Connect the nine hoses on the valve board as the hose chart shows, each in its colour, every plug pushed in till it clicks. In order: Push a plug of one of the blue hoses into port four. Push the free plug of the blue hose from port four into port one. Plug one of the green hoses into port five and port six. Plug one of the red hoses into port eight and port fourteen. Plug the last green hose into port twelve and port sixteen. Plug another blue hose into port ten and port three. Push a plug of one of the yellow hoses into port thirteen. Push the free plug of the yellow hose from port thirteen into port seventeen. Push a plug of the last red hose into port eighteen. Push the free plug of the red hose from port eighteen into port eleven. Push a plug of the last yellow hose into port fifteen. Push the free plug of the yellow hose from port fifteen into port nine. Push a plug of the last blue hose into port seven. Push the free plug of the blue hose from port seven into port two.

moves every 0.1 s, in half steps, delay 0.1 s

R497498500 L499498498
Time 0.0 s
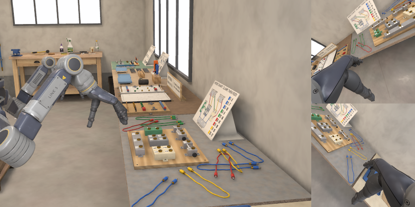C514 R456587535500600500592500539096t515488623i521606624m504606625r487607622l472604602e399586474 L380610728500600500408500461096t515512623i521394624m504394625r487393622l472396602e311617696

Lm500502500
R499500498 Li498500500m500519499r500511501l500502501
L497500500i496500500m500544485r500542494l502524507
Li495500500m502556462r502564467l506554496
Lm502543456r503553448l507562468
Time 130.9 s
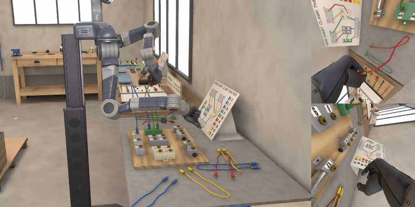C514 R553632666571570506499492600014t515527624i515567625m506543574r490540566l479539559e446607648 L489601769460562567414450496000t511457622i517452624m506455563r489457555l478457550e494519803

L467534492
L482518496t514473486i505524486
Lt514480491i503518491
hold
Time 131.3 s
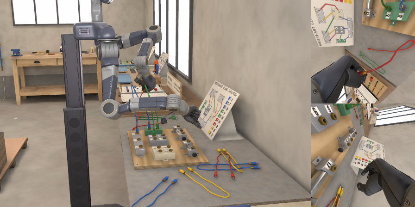C514 R553632666571570506499492600014t515527624i515567625m506543574r490540566l479539559e446607648 L481609766460563567414450495000t511457622i517452624m506455563r489457555l478457550e497525797

Lt514479491
Li503520490
Lt513480491i503519490
Lt511488496i501512495m500500499
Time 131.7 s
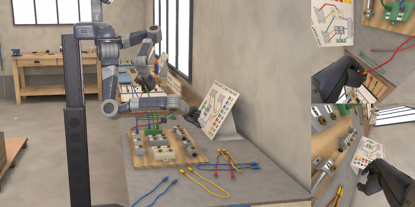C514 R553632666571570506499492600014t515527624i515567625m506543574r490540566l479539559e446607648 L481609766460563567414450496000t512457622i518451624m506455563r489457555l478457550e497525797

hold
hold
Lt511486495
Lm500500501
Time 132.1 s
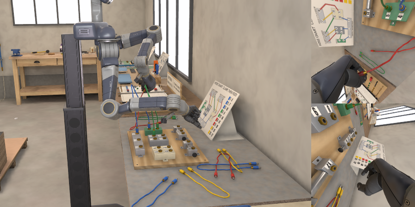C514 R553632666571570506499492600014t515527624i515567625m506543574r490540566l479539559e446607648 L482609766460563567414450496000t513459623i517450625m507455562r489457555l478457550e497525797

hold
L498504504500500497500
L497518510501500492500
L497540517501500484500
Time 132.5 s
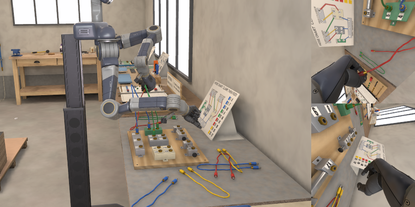C514 R553632666571570506499492600014t515527624i515567625m506543574r490540566l479539559e446607648 L482610767461563567413451495000t513459623i517450625m506455563r489457555l478457550e497525797

L498566528502500476500
L500588537502500469500e509550468
L500600540502500466500t511483493i503515493
L498604541503500463500t511480491i504518491l501501501
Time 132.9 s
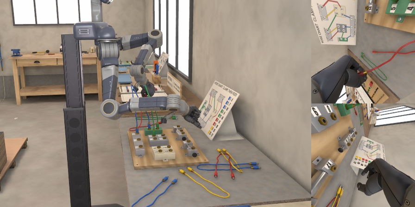C514 R553632666571570506499492600014t515527624i515567625m506543574r490540566l479539559e446607648 L482624772472567568406466495000t513459623i517450625m506455563r489457555l478457550e499533793

L498608541503500463500t511477489i504521489e498594460
L501606539502502466500t511474487i505524487e488602469
L502602533502502469500t512471485i506527485e471626511
L497592527502500472500t512470484i506529483e457632546
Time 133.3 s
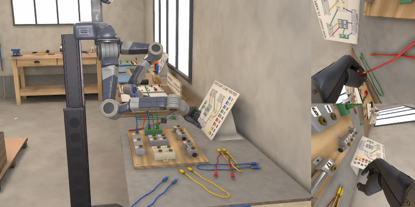C514 R553632666571570506499492600014t515527624i515567625m506543574r490540566l479539559e446607648 L484648781490571570400492494000t513458623i517451624m506455563r489457556l478458551e498554785

L495568521502500479500i506529482e456602545
L497542512501500487500t513470484e468558528
L498518504t513474487i505524486e487524512
Lt514481492i503516492m500500499r500499499l500499499
